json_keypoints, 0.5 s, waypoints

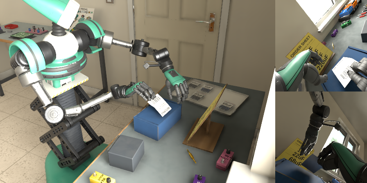R 587 93 952, 94 2 -34, 34 1 94, 0, tips 15 43 123, 20 53 125, 4 52 125, -12 48 120, -27 49 109. L 677 150 946, 14 -5 -99, -94 32 -15, 46, tips 15 -16 124, 21 -77 125, 4 -77 125, -12 -78 121, -27 -80 109. Base. Camera 1228 -772 1598, -56 66 -49, 78 63 -4
{"right": {"points": [474.4, 90.0, 993.1, 583.7, 92.8, 942.6, 590.5, 92.9, 961.4], "thumb": [15.1, 42.6, 123.2], "index": [20.5, 52.6, 125.3], "middle": [4.1, 52.0, 125.0], "ring": [-12.1, 47.7, 120.3], "little": [-27.0, 49.3, 109.5]}, "left": {"points": [659.5, 155.9, 1064.4, 645.7, 160.4, 940.8, 707.4, 139.4, 950.7], "thumb": [15.1, -16.5, 124.3], "index": [20.8, -77.4, 125.4], "middle": [4.1, -77.4, 125.1], "ring": [-12.3, -78.3, 121.5], "little": [-27.1, -79.8, 108.9]}, "base": [0.0, 0.0, 0.000]}

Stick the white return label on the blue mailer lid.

{"right": {"points": [471.2, 97.8, 962.6, 579.1, 100.1, 909.2, 586.4, 100.1, 927.8], "thumb": [17.1, 62.6, 114.2], "index": [19.3, 38.4, 119.2], "middle": [4.6, 44.4, 121.2], "ring": [-12.1, 48.0, 120.5], "little": [-27.1, 49.3, 109.5]}, "left": {"points": [671.1, 103.3, 1036.3, 657.3, 107.9, 912.7, 719.4, 86.7, 922.8], "thumb": [15.4, -15.8, 124.7], "index": [20.9, -76.9, 125.4], "middle": [4.1, -76.8, 125.1], "ring": [-12.3, -78.1, 121.4], "little": [-27.1, -79.6, 108.9]}, "base": [-0.2, -0.3, 0.000]}
